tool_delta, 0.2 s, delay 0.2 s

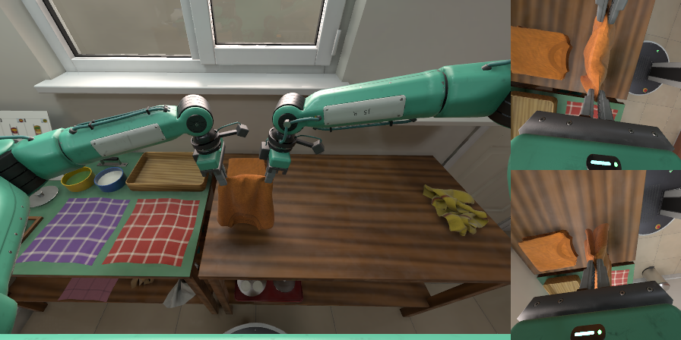R 40 428 394, -18 98 0, 1 0 -100, 6. L -92 430 387, 18 98 -1, 0 -1 -100, 8. Base. Head 0 45. Camera 681, 0 71 70, 100 0 0

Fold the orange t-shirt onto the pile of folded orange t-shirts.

R503501499500500500498 L503501500500500500501 B501508500
